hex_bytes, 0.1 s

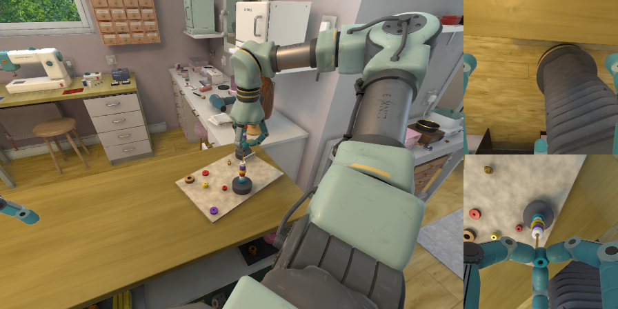R 44 351 529, 1 100 0, 53 0 -85, 15, tips 0 -15 132, 13 8 132, -14 8 132. L -363 272 139, 0 100 0, 55 0 84, 142, tips 0 82 147, 71 -41 147, -71 -41 147. Head -57 36. Camera 535, 0 59 81, 100 0 0

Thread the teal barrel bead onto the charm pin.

800800800800800800FF6800800800800800800800800800802806801800800800000800800800800800800800800800800800
